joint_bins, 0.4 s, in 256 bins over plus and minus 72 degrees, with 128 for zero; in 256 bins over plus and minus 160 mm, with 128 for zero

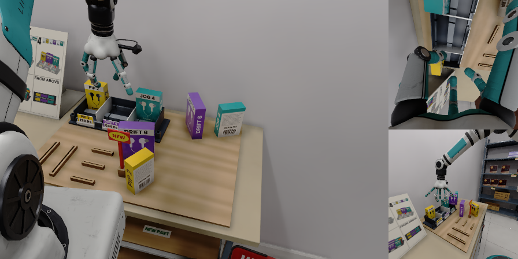R joints -6 48 79 6 50 -122, 704 85 190, 5 8 -100, -57 82 4, 53, tips 0 -34 147, 112 -36 130, 20 28 146, -20 28 146, -111 -36 131. Torso joints 837. Base. Camera -67 -183 637, 78 -3 -63, 3 -100 9

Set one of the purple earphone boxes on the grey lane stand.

133 115 148 126 123 189 86 128 128 128 128 128 128 128 128 128 128 128 128 127 127 128 128 128 128 128
